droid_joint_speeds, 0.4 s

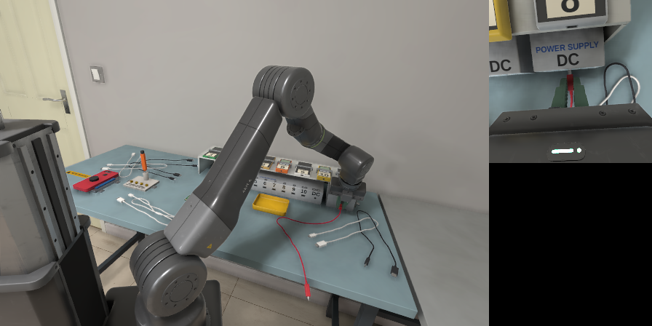R joints -31 46 68 16 48 -40, 626 323 36, 17 34 -93, 89 -45 0, 10. Torso joints 339. Base. Camera 144 -355 505, 15 91 -40, 99 -14 5

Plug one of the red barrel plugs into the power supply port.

[-0.01, 0.03, -0.05, 0.05, -0.02, -0.03, 1.00, 0.000, 0.000, -0.001, -0.003]
